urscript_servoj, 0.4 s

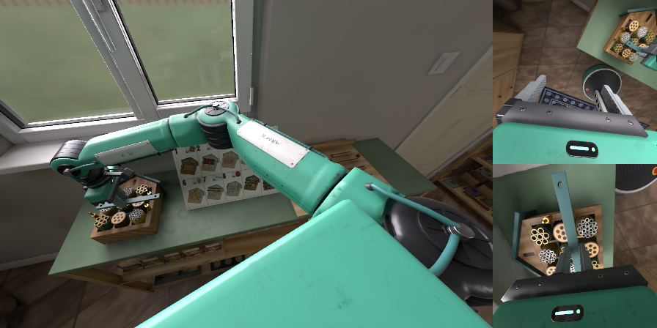R joints 89 -11 -99 64 -87 82 1, 573 200 151, -1 0 -100, -96 28 1, 17. L joints -12 119 22 98 119 -94 17, 492 507 442, 0 0 -100, 0 -100 0, 110. Torso joints 646. Base. Head -28 48. Camera 125 -34 656, 59 -32 -74, -48 -88 0
servoj([1.5495, -0.1998, -1.7271, 1.1160, -1.5179, 1.4258, 0.0256]) # right
rq_move(216) # right
servoj([-0.2096, 2.0745, 0.3902, 1.7018, 2.0768, -1.6402, 0.3024]) # left
rq_move(0) # left
set_torso([0.646])
set_base([0.000, 0.000, 0.0000])
set_head([-0.4967, 0.8346])

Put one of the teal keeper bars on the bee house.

servoj([1.5261, -0.3370, -1.7284, 0.9089, -1.5191, 1.4287, -0.0430]) # right
rq_move(255) # right
servoj([-0.2107, 2.0765, 0.3916, 1.7027, 2.0787, -1.6394, 0.3044]) # left
set_base([0.000, 0.000, 0.0001])
